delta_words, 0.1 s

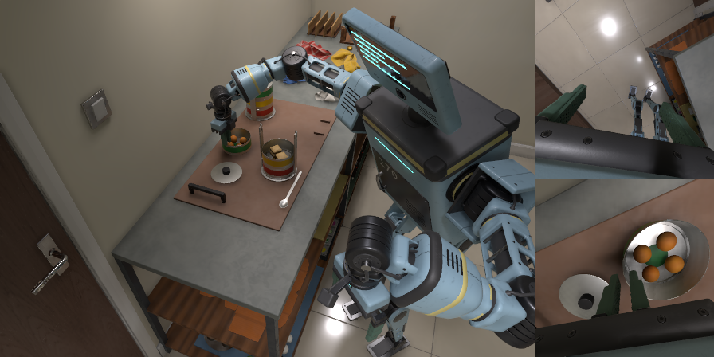R -208 991 1269, 0 100 1, 53 0 85, 15. L 142 719 375, 0 100 0, -40 0 92, 110. Base. Camera 1077, -3 69 72, 100 4 0

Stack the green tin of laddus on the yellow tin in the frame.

R down 21 L right 0 B500500500
